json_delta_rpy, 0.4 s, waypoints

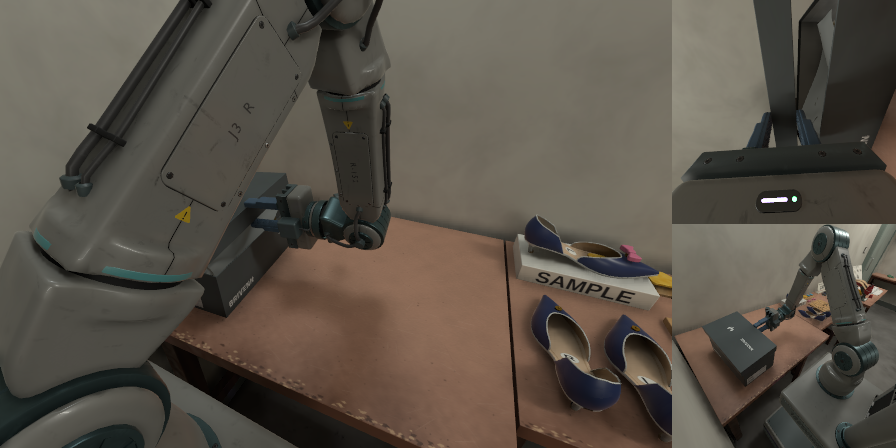R 442 144 154, -8 99 -12, 8 -11 -99, 35. Base. Camera 43 -219 449, 77 37 -52, 44 -90 1

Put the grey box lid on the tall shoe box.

{"arm": {"position": {"x": 6.2, "y": -6.4, "z": -15.8}, "rotation": {"roll": 0.5, "pitch": 0.4, "yaw": 0.0}, "grip": 0.28}}
